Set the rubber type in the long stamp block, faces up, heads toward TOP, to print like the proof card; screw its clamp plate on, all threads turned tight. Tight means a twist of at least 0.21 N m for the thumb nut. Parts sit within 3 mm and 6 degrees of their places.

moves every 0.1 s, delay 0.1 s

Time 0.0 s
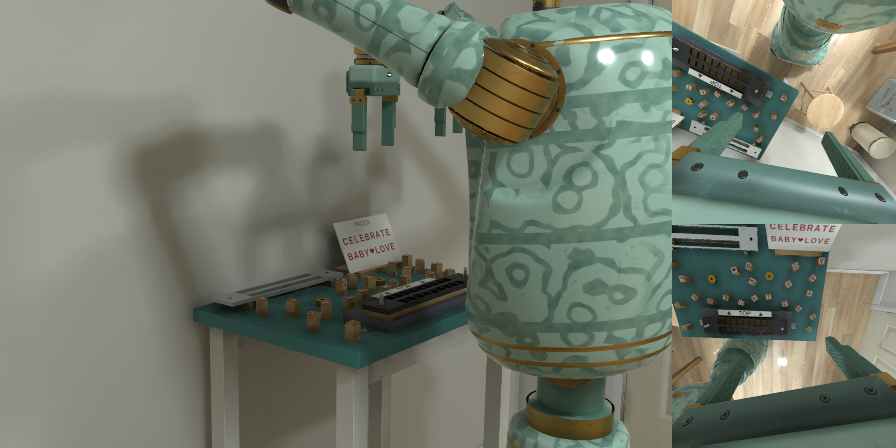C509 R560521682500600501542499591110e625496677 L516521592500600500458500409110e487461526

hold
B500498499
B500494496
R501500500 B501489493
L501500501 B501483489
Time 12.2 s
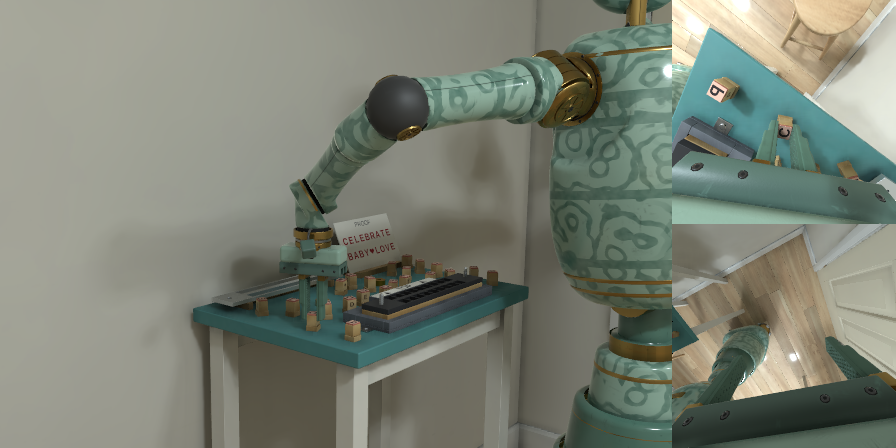C509 R684521762501600501578499562110e740496729 L490597608500600500405500530017e523503557

L509453508500502500500
L522457518500504499500
L534468529500506499500
L542483537500507499500
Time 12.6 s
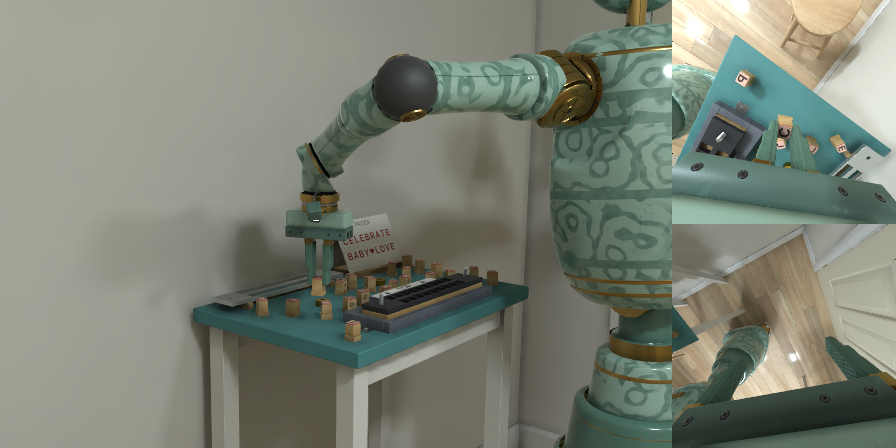C509 R684521762501600501578499562110e740496729 L497579613499600500406499533017e526496553

L546494540500508499500
L548499541500508500500
L547500541500508500500
L547500541500508500500e486529533
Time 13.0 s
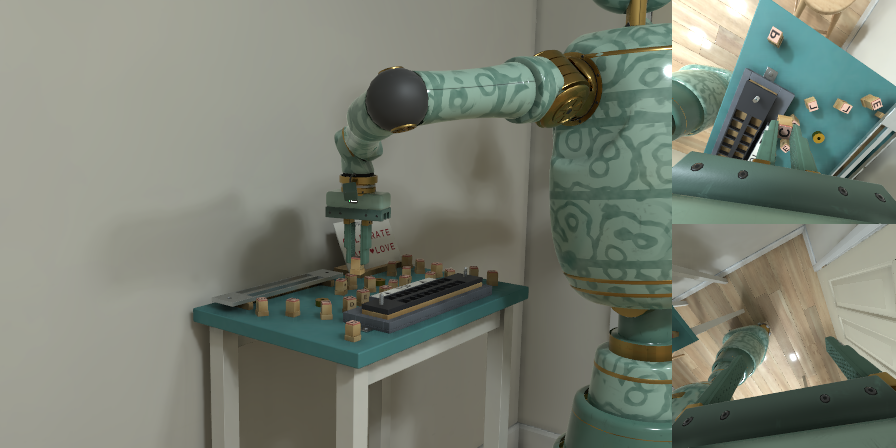C509 R684521762501600501578499562110e740496729 L515577630499600500410499544017e521506561

L547500541500508499500
L546499540500508499500
L547500540500508499500
L547499540501508500500
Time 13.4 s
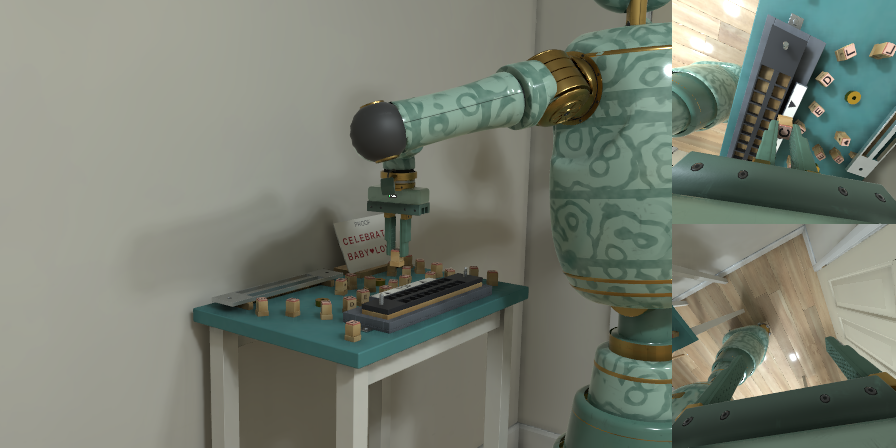C509 R684521762501600501578499562110e740496729 L535577647500600500416500554017e516518580

L546500539501508500500
L542504535500507500500
L535509530500506499500
L522517519
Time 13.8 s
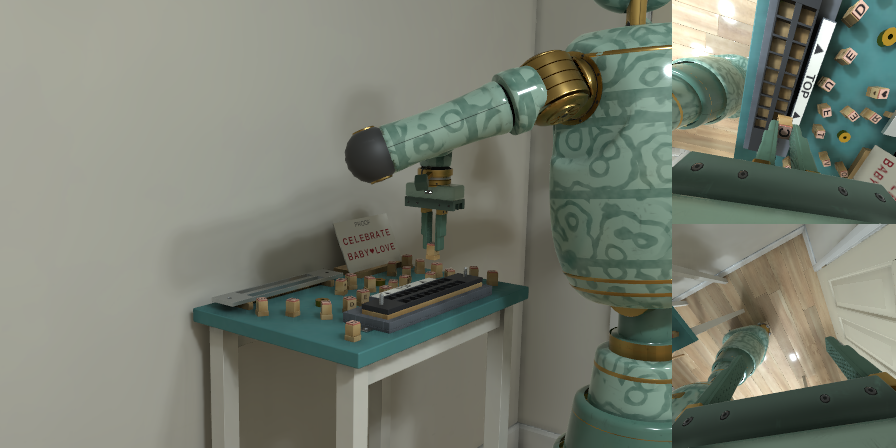C509 R684521762501600501578499562110e740496729 L551577661499600500421500562017e516525598

L509523507
L503520500501500500500
L500512499
L500505500
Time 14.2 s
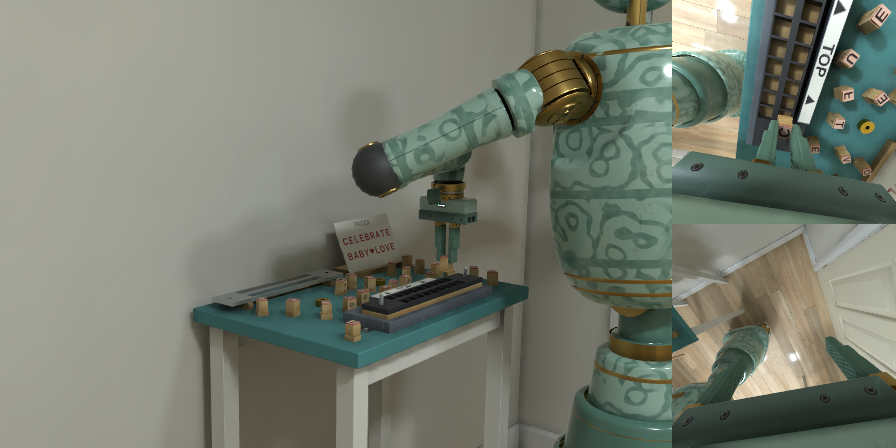C509 R684521762501600501578499562110e740496729 L557586666500600500423500564017e520533604

hold
hold
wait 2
L500501500
L500503500499500501500
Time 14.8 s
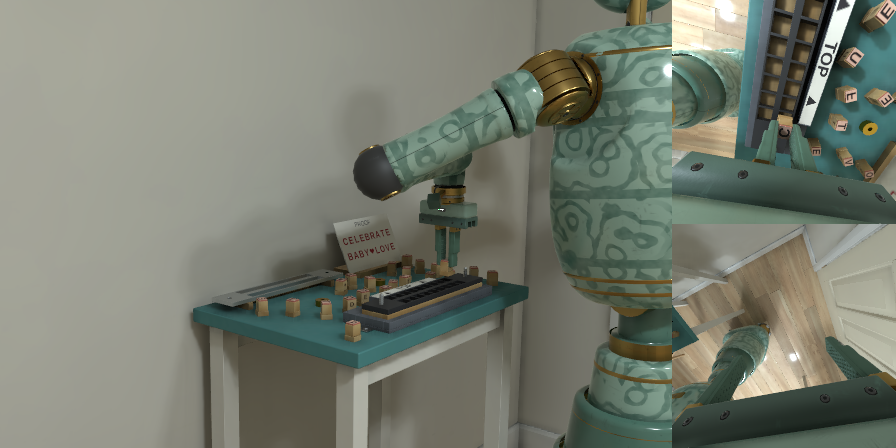C509 R684521762501600501578499562110e740496729 L557587666500600500423500564017e520533604

L500505500
L500505500
L500506499
L500506499
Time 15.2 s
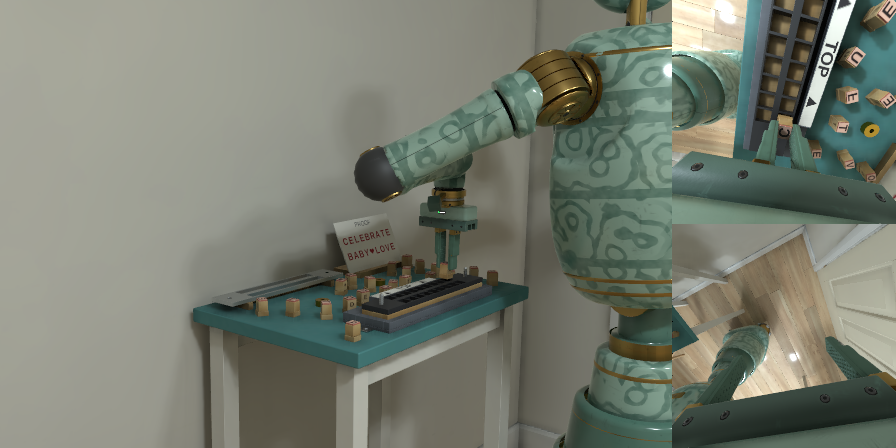C509 R684521763501600501578499562110e740496729 L557589666499600499423500564017e520534604

L500506499
L501505500
L500505500
hold
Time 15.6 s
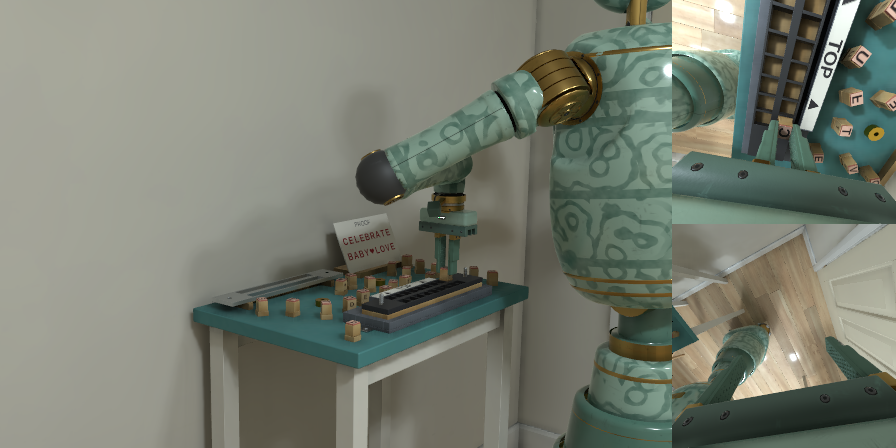C509 R684521762501600501578499562110e740496729 L557591666499600499423500564017e521535604

L500501499500501500510
L500500499500501500504
L500500500500500500500
hold
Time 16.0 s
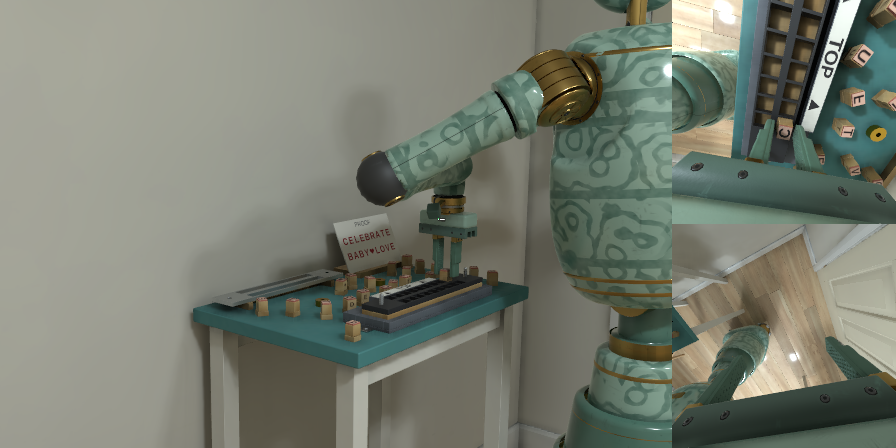C509 R684521763501600501578499562110e740496729 L557592666499600499424500565021e521535604

hold
hold
L500490499
L499481500500499500509
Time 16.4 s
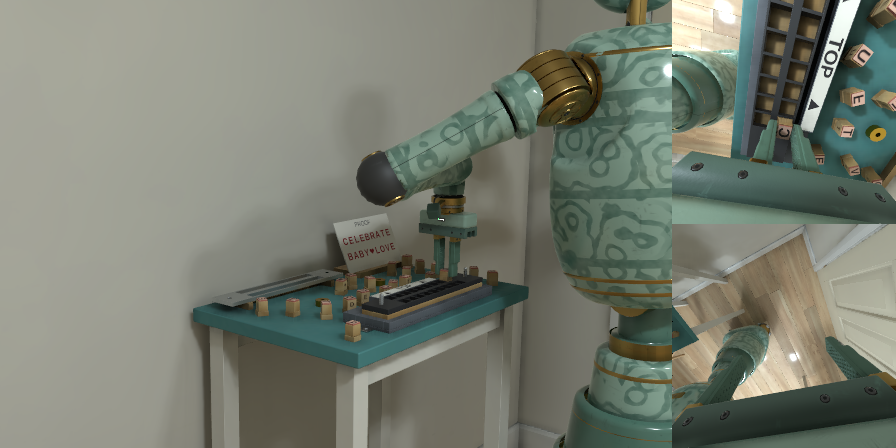C509 R684521762501600501578499562110e740496729 L557591666499600499424500565021e521535604

L490475503500492500500
L479476506500483500500
L465485509500472500500
L455494512500464500500e496492494
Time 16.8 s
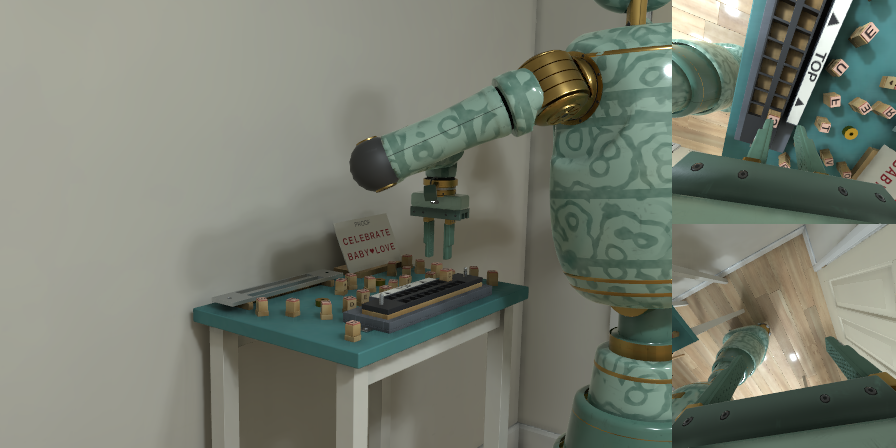C509 R684521763501600501578499562110e740496729 L551582668499600500414499551030e518529604

L450499514500460500500
L449500515500459500500
L450503514501460501500
L455508512501464501500
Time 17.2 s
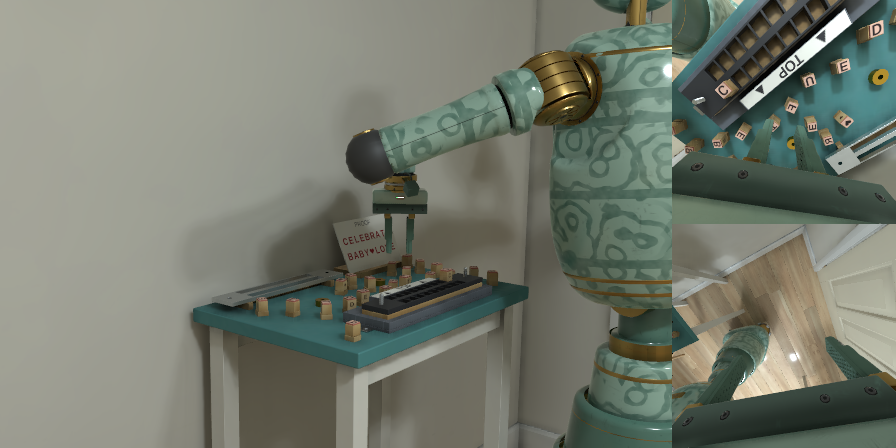C509 R684521763501600501578499562110e740496729 L528582674500600499401500490030e516525603

L467519509500474501500
L481526506500485500500
L493524502500494500500
L498515500501498501500
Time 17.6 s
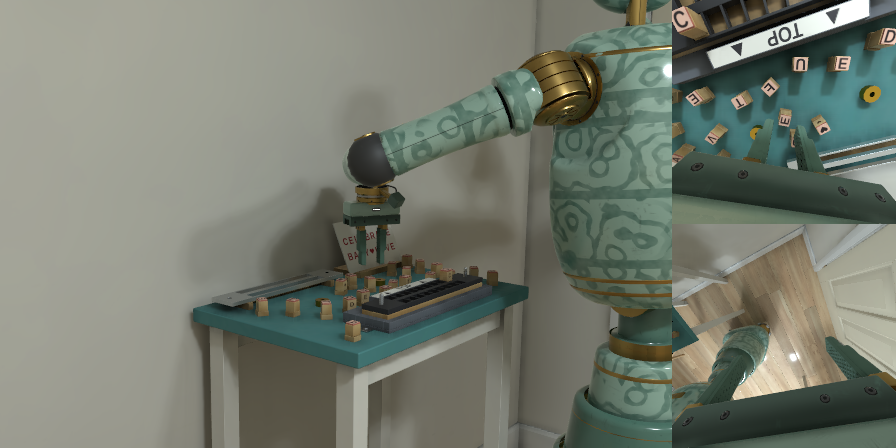C509 R684521763501600501578499562110e740496729 L518591677500600499407500464030e518528605

L500507499
hold
L500500500
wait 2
L501505500
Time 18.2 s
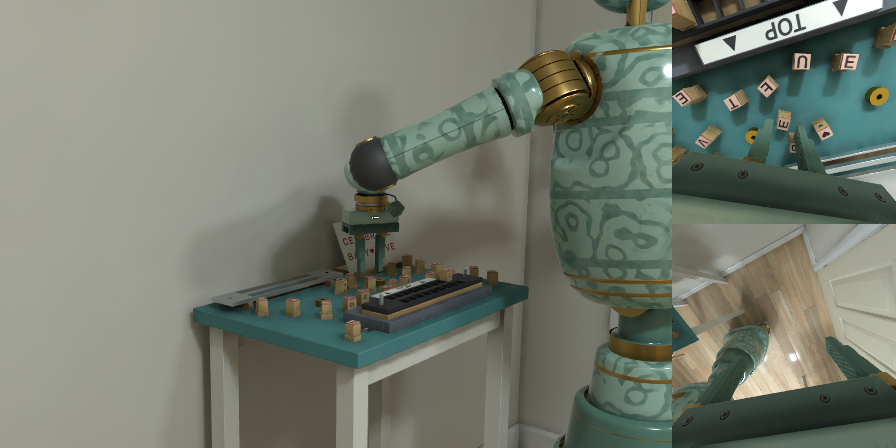C509 R684521763501600501578499562110e740496729 L518592677499600500407499463030e518529605

L501511500
L501513499
L500512500
L500508500
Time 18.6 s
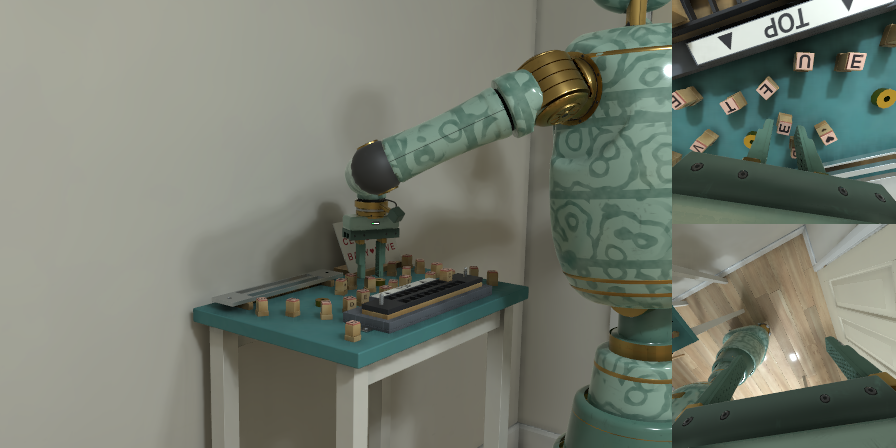C509 R684521763501600501578499562110e740496729 L519597677499600500407499464030e519532605

L500505500
hold
hold
L501500500500500500470
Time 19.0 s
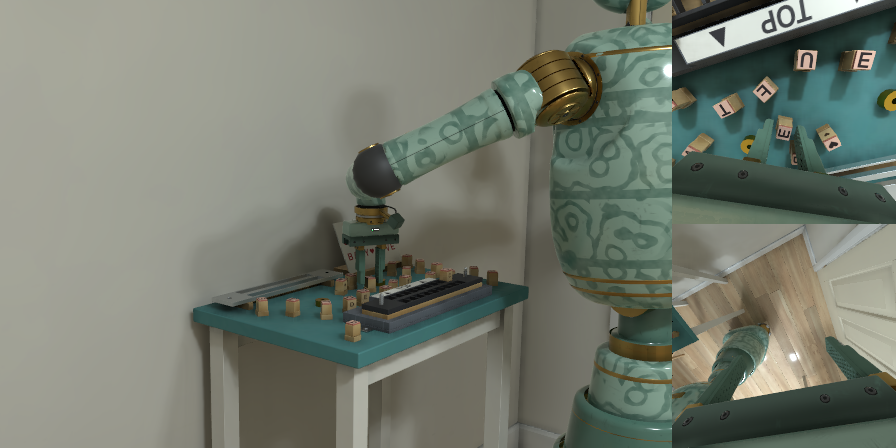C509 R684521762501600501578499562110e740496729 L518599677499600500407499464030e520532606

hold
hold
L500500499
hold
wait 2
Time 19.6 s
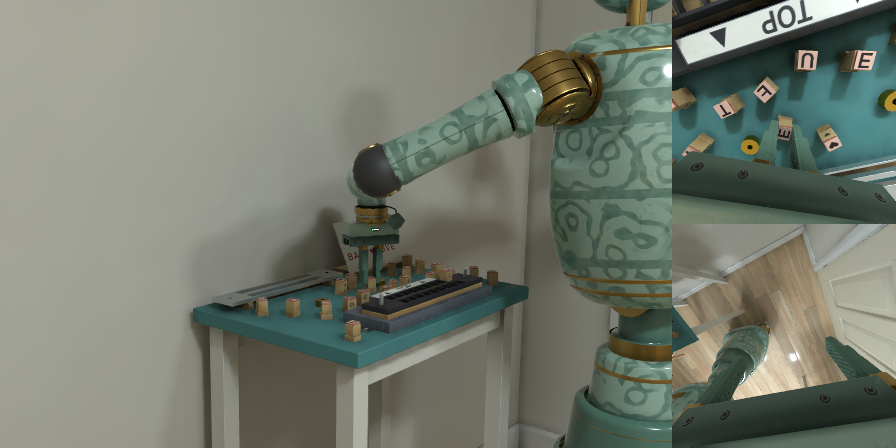C509 R684521762501600501578499562110e740496729 L519599677499600500407499464017e520532606

L500491500
L501481500500501500500
L503464499500503500500
L508454496500507500500
L519456491500517500500
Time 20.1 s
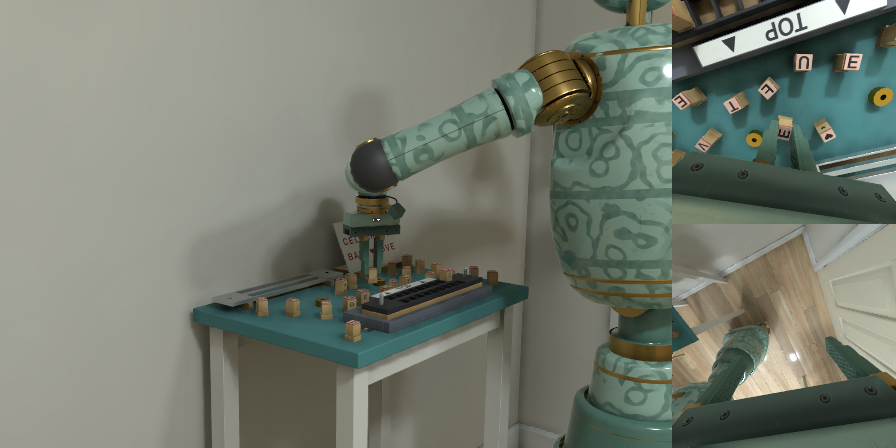C509 R684521763501600501578499562110e740496729 L519589677499600500406499466017e517527604

L531466485499528499500
L540482481499535499500
L544492480499539500500
L545499479499540500500
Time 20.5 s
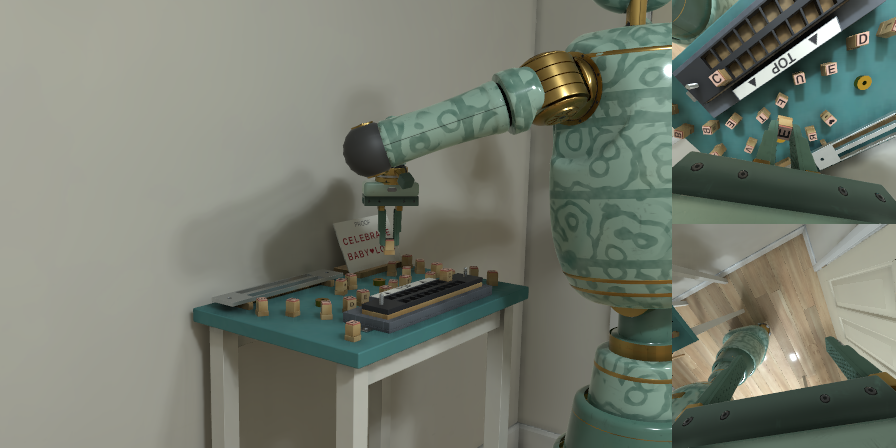C509 R684521762501600501578499562110e740496729 L530577672499600500400499499017e515523601

L545501479499540499500
L540506482500535499500
L534512485500529499500e506516498
L521519490500518500500e508519498
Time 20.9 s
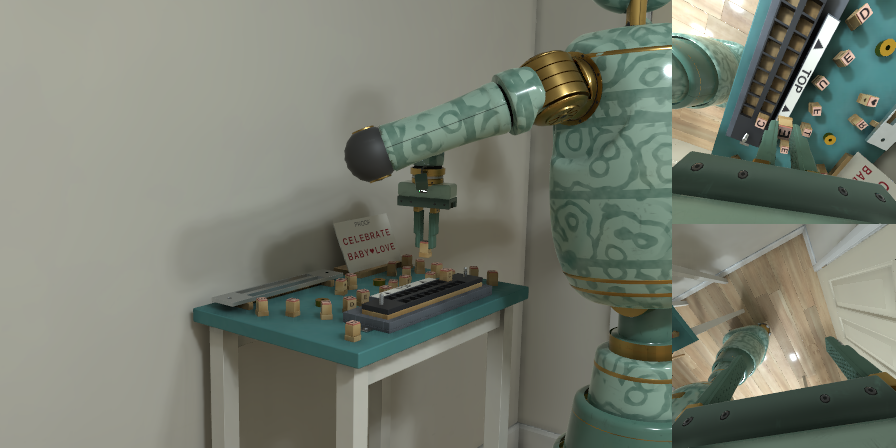C509 R684521762501600501578499562110e740496729 L548578664499600500414499551017e516525599

L509524496500508500500
L502520499
L500512500
hold
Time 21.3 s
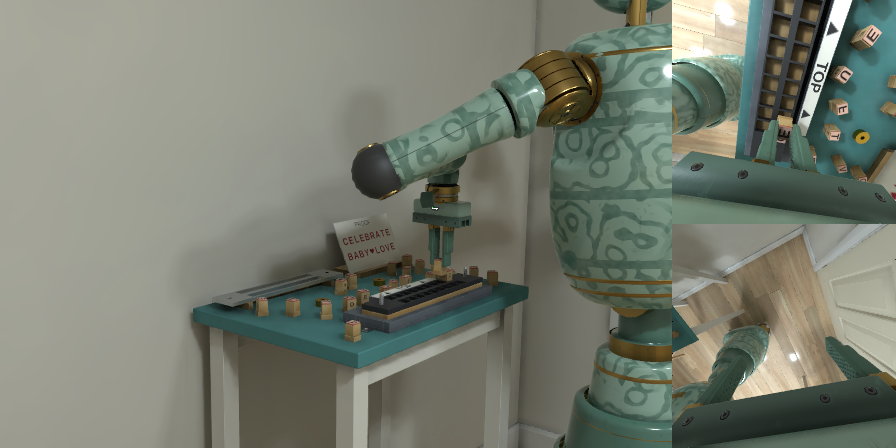C509 R684521763501600501578499562110e740496729 L553586661499600500424500565017e519532598

L500501499
hold
L500500500
hold
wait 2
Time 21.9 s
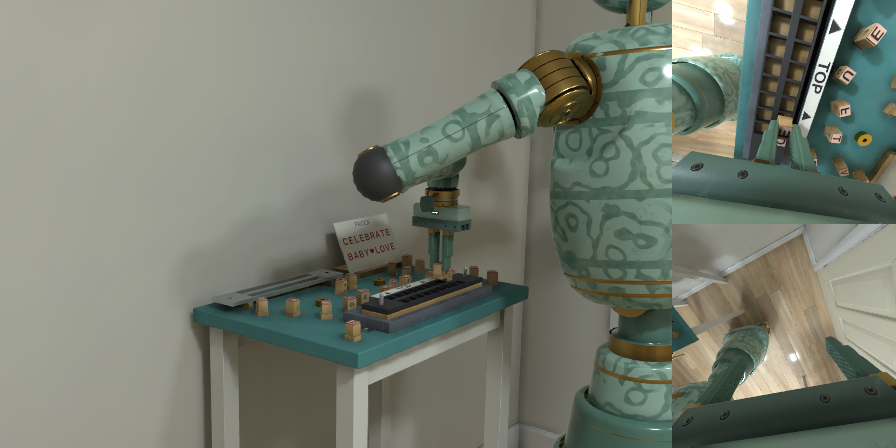C509 R684521762501600501578499562110e740496729 L553588661499600500424499565017e519533598

L500501499
L500503500
L500505500
L500505500
L500505499
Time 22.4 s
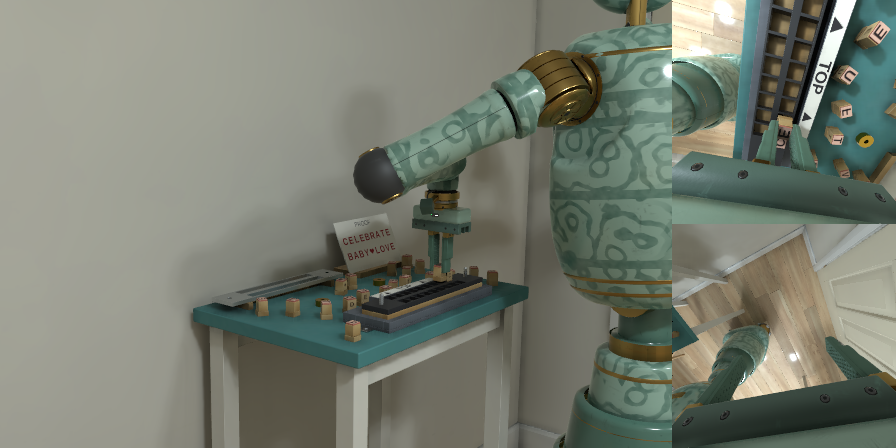C509 R684521763501600501578499562110e740496729 L553589661499600500424499565017e520534597

L501505499
L501506500
L500506500
hold
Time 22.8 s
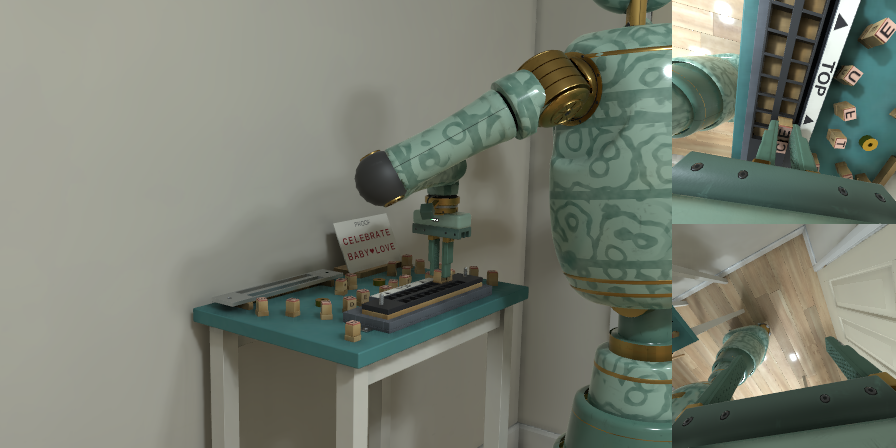C509 R684521762501600501578499562110e740496729 L553592661499600500424499565017e520535597

L500501500500499500510
L500500500500500500504
hold
L500500499500500500500
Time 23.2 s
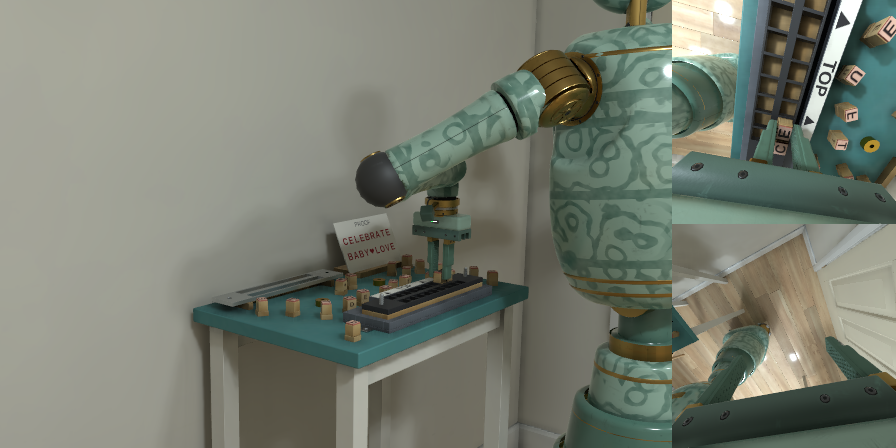C509 R684521762501600501578499562110e740496729 L553592661499600500424500565021e521535597

L500500499
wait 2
L500491500
L499482499500499500500
L492475495500496500500
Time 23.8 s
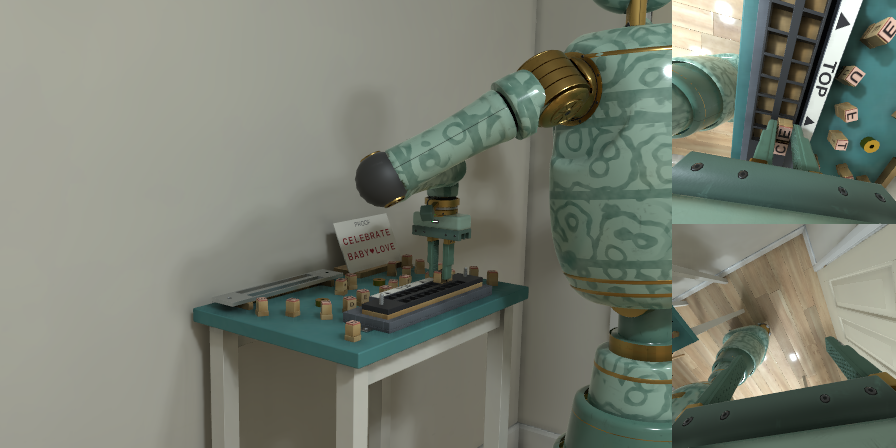C509 R684521762501600501578499562110e740496729 L553591661499600500424500564021e520534597

L482474489500493500509
L468482480500487500500
L456493473500482500500
L451500469499479500500
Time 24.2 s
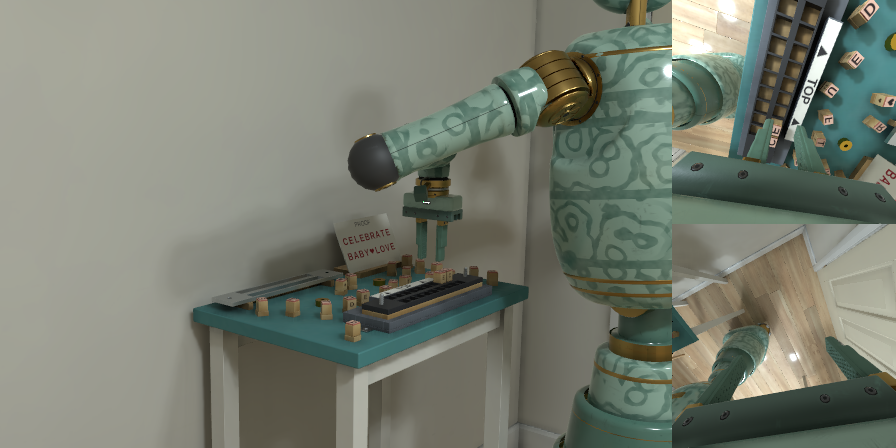C509 R684521763501600501578499562110e740496729 L543582655499600500415499553030e517524586

L450500469500479500500
L450499469500479500500
L450499469500479500500
L450500469500479500500
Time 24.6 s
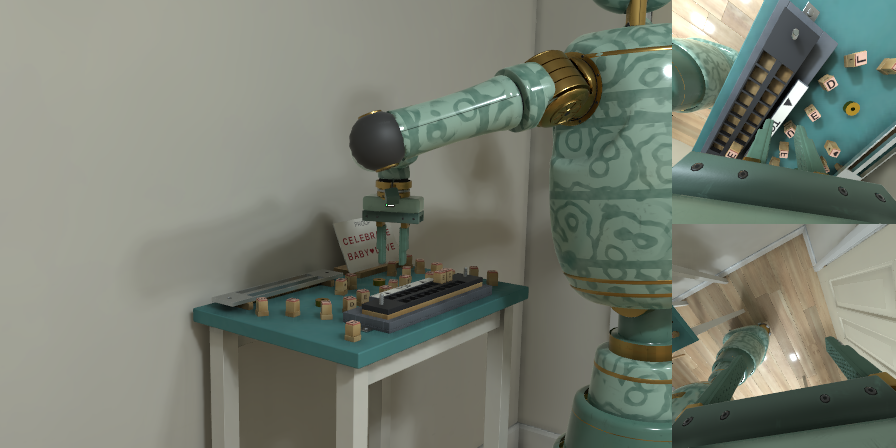C509 R684521762501600501578499562110e740496729 L523581643500600500403500525030e518514570

L450501469500479500500
L453505470500480501500
L457510473500482501500
L471519482500487500500
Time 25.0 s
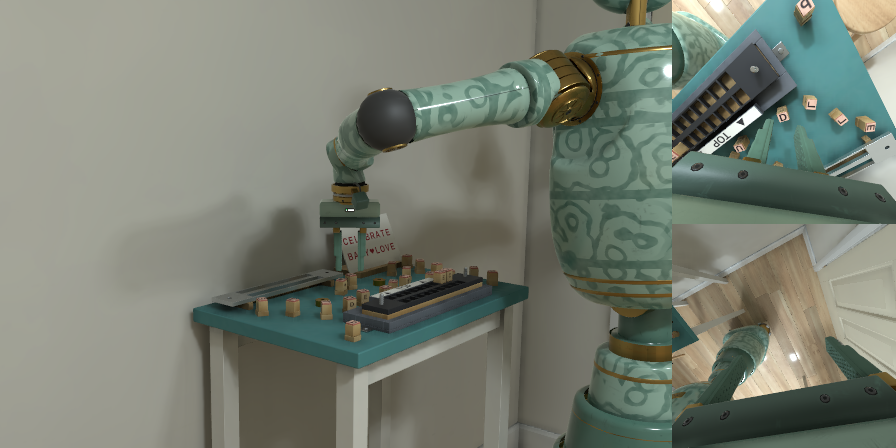C509 R684521762501600501578499562110e740496729 L505582632500600500400500499030e520508563

L485524491500493500500
L495521496
L499513499
L501506500
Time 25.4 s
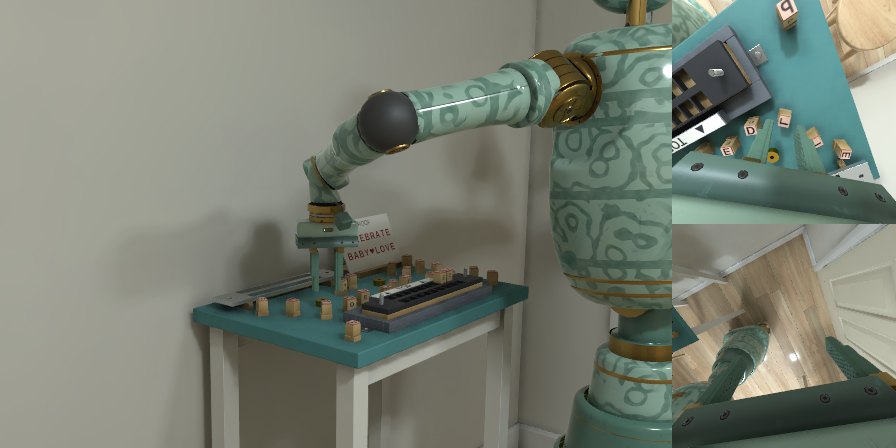C509 R684521763501600501578499562110e740496729 L496591626500600500401500486030e521510563

hold
L500500500
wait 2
L500505500
L500511500
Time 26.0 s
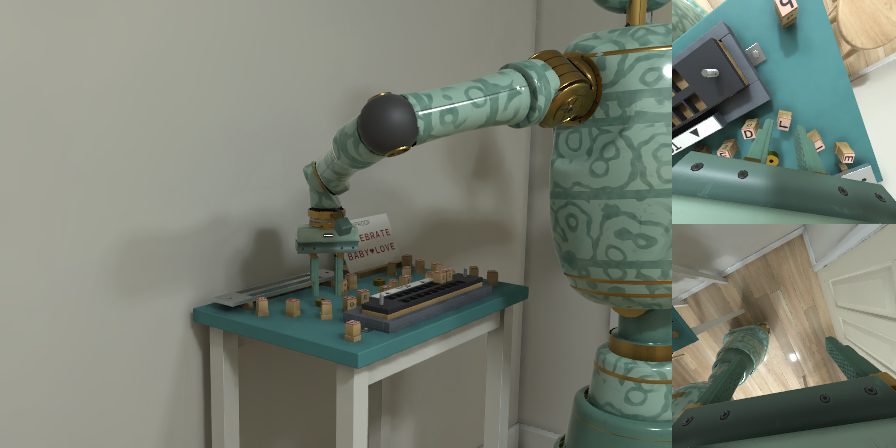C509 R684521762501600501578499562110e740496729 L496592626500600500401500486030e521510564

L501514500
L501512500499500501500
L500508499
L500505499
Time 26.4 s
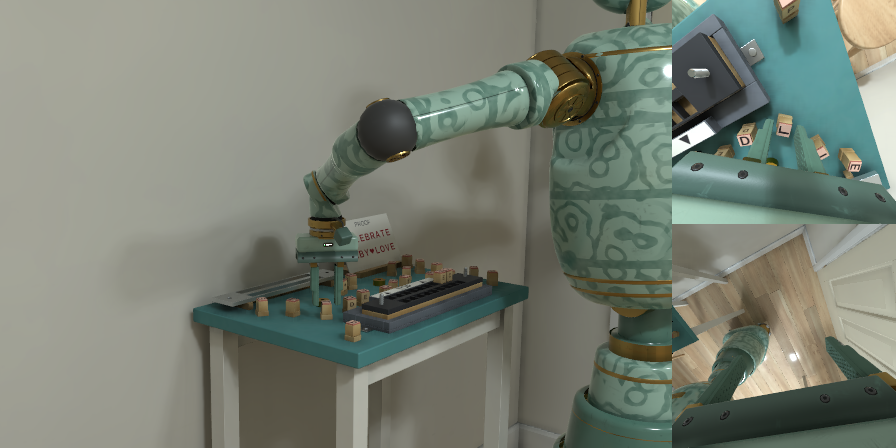C509 R684521762501600501578499562110e740496729 L496598626499600499401499486030e520513565

L500502500
hold
hold
L500499500501500500470
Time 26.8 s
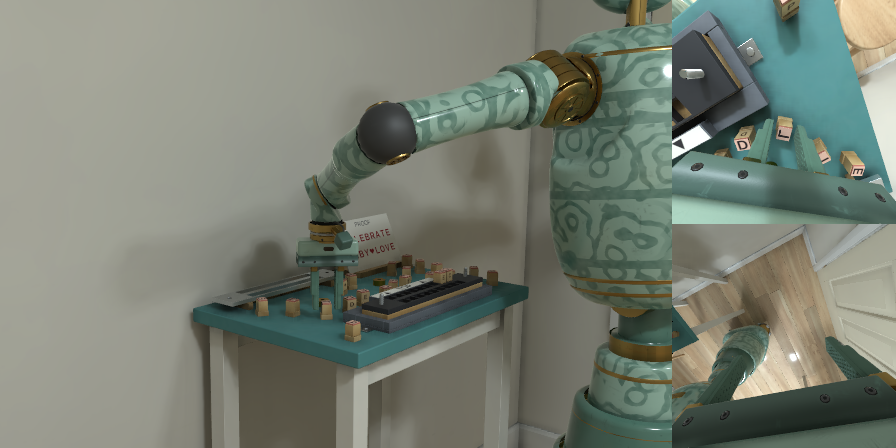C509 R684521762501600501578499562110e740496729 L496599626499600499401499486030e520514565

hold
hold
hold
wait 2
L501491500
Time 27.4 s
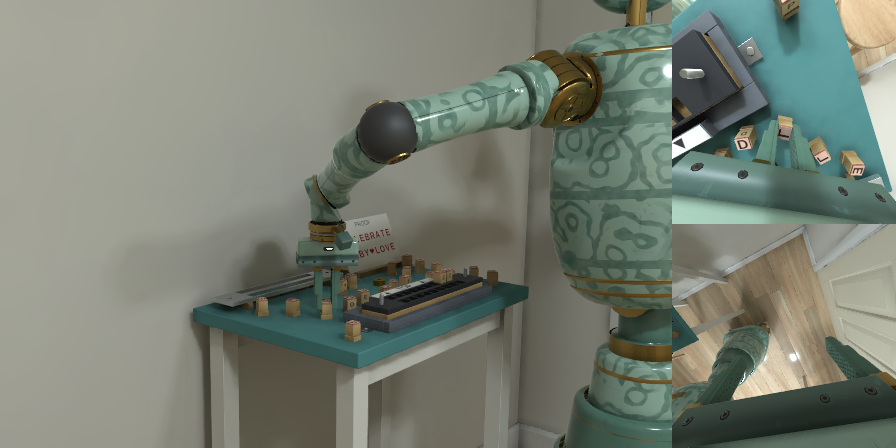C509 R684521762501600501578499562110e740496729 L496599626499600500401499486017e520513565

L501480500500500499500
L504463502500502499500
L511453506500505499500
L524456514499511500500
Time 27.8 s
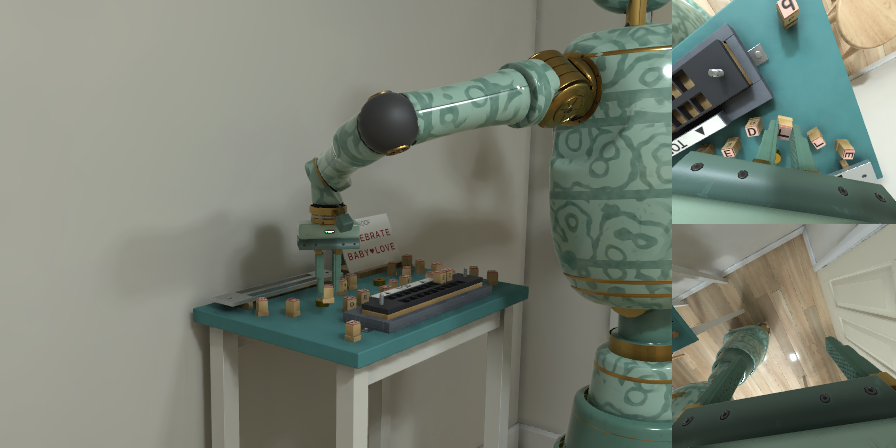C509 R684521762501600501578499562110e740496729 L498585628499600500401500489017e521508562

L539468522499517500500
L548484527500521500500
L551494529500523499500
L553499530500524499500
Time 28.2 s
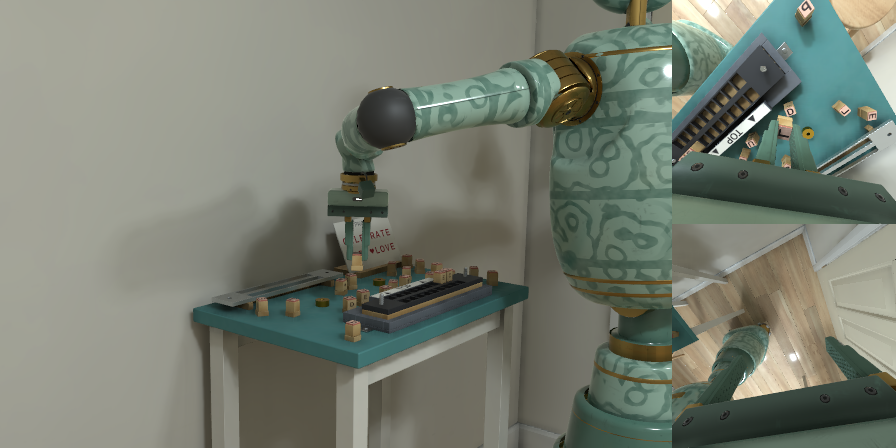C509 R684521762501600501578499562110e740496729 L513577636499600500401499513017e520508564

L553500530500524499500
L554500530500524500500
L553501530500524500500
L547505527500521500500
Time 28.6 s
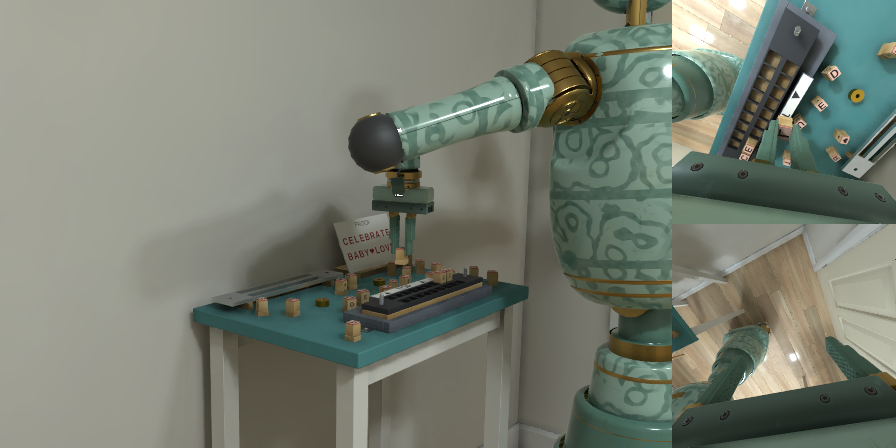C509 R684521762501600501578499562110e740496729 L535577649499600500411499546017e517518577

L540509522500518499500
L526518514500511499500
L511524506500505500500
L503521501
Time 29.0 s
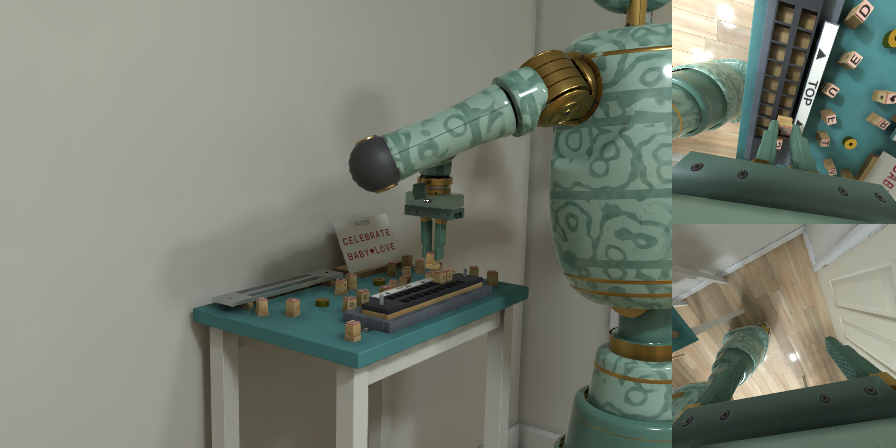C509 R684521763501600501578499562110e740496729 L549584657499600499423500564017e518530592

L500512499501500500500
L500505499
hold
L500500500
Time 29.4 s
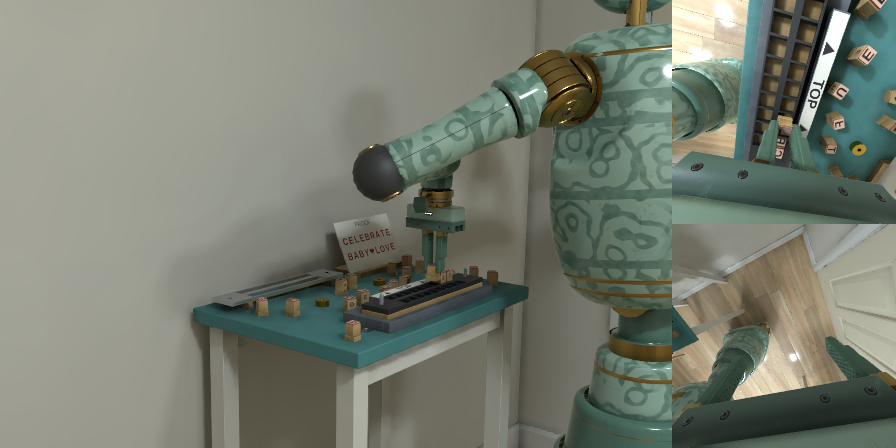C509 R684521762501600501578499562110e740496729 L550588657499600500423500564017e519532591

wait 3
L500501499
L499503499
L499505500
L500505500
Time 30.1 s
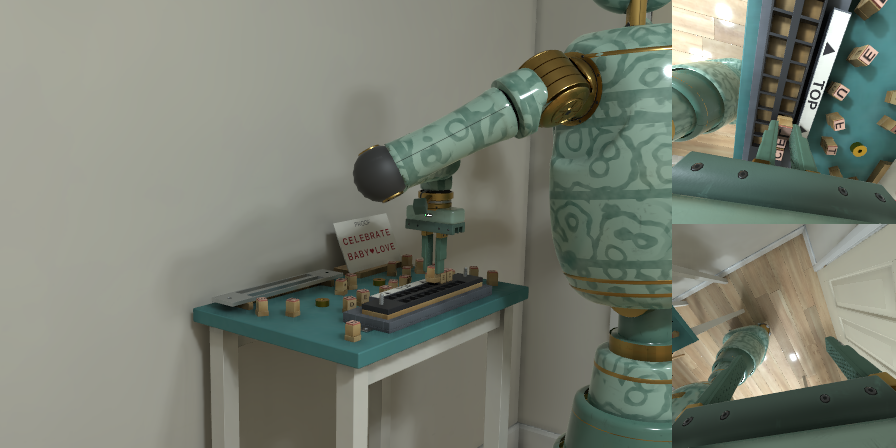C509 R684521762501600501578499562110e740496729 L549589657499600500423499564017e520532591

L501505500
L501505500
L500506500
L500505499
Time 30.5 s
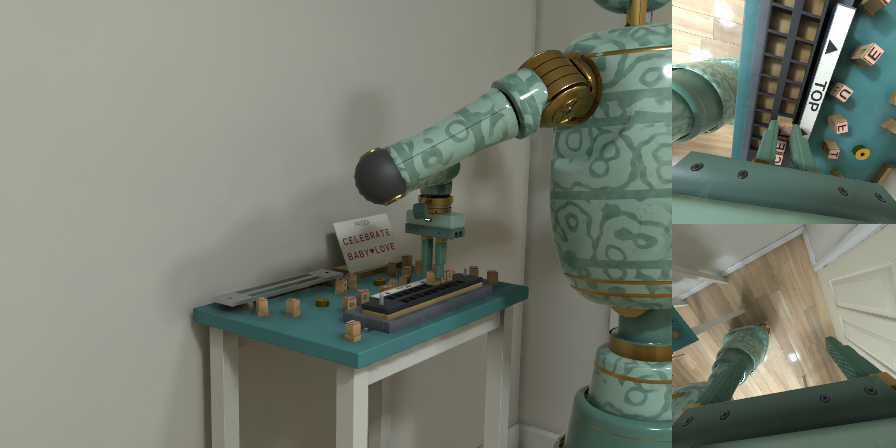C509 R684521762501600501578499562110e740496729 L549591657499600500423500564017e520533591

L500503499
L500501500500500500510
L500501500500500500504
hold
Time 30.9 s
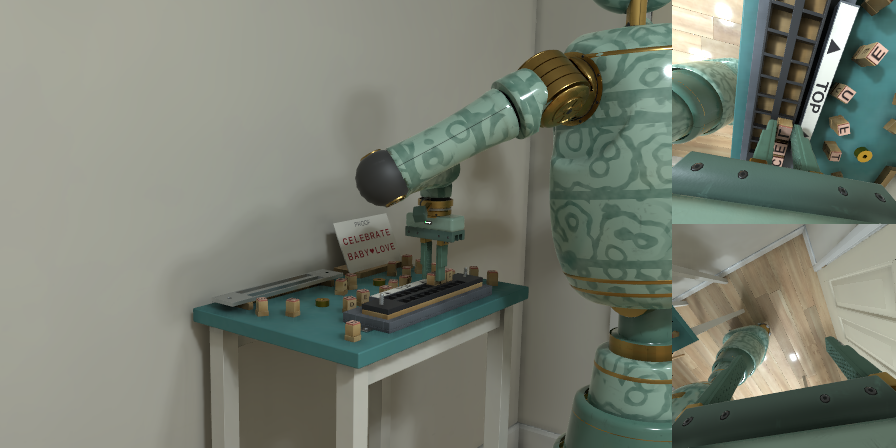C509 R684521762501600501578499562110e740496729 L549592657499600500423500564027e520534591

hold
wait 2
L500489500
L498480499500501500509
L487474497500504500500
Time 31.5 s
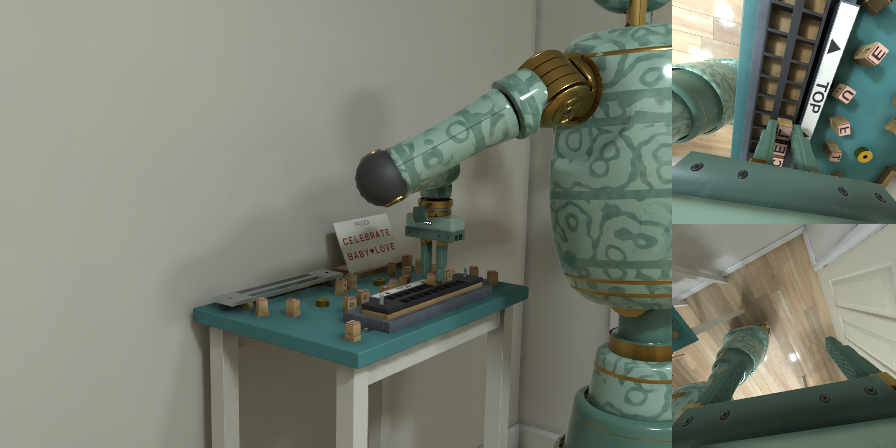C509 R684521762501600501578499562110e740496729 L549589657499600500423499564023e519532591

L473476493500507500500
L456485490500511500500
L444495487500514500500
L440502486500515500500
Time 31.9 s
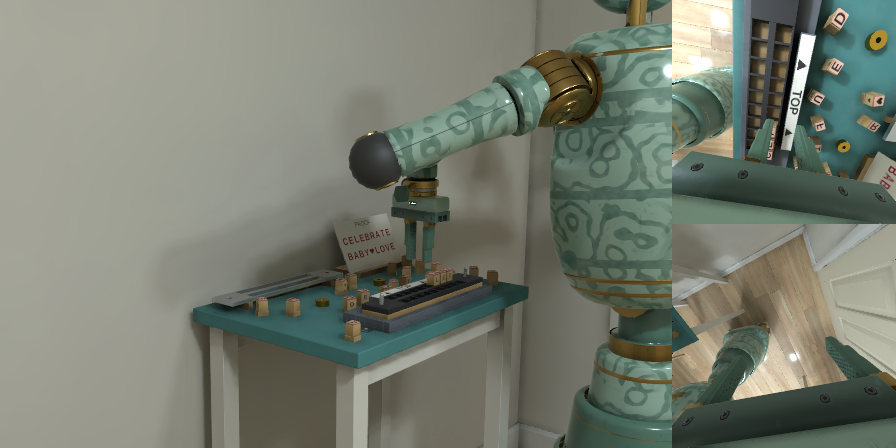C509 R684521762501600501578499562110e740496729 L536582654499600500432500573030e517523582

L442508486500514500500
L457518490500511500500
L476526494500506501500
L491524498500503501500
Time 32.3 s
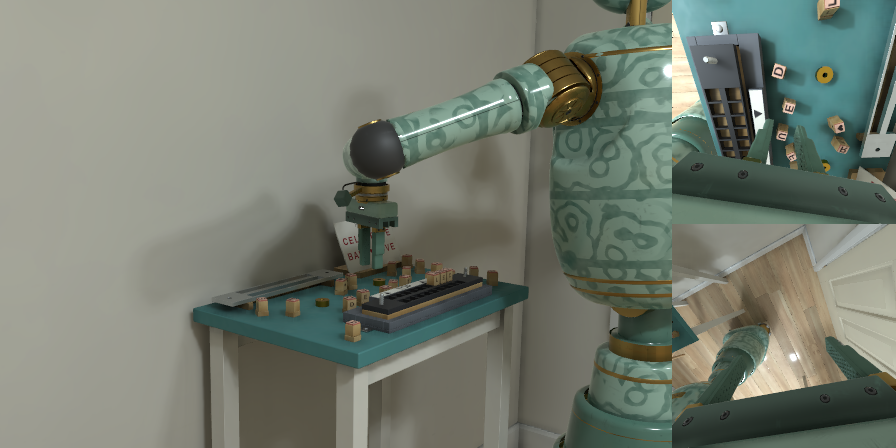C509 R684521762501600501578499562110e740496729 L515587649500600500446500584030e518522577

L498516499
hold
hold
hold
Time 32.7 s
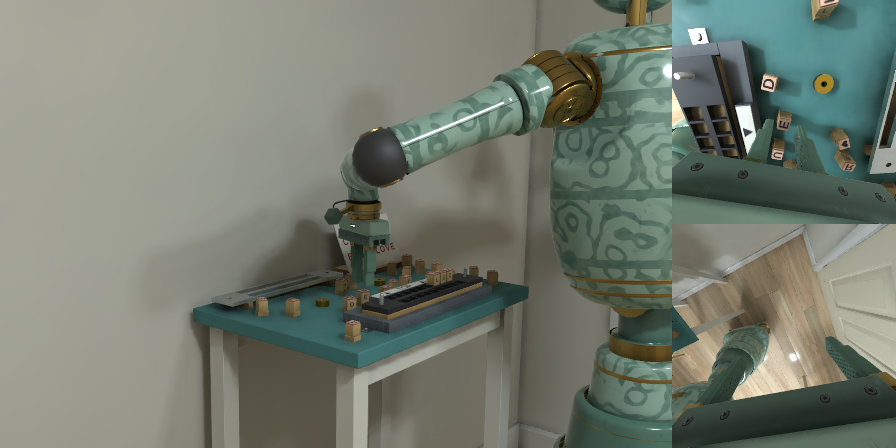C509 R684521762501600501578499562110e740496729 L514592649500600500447500585030e519524578

L500500500
L500501500
L501506500
L501511500
L501513500
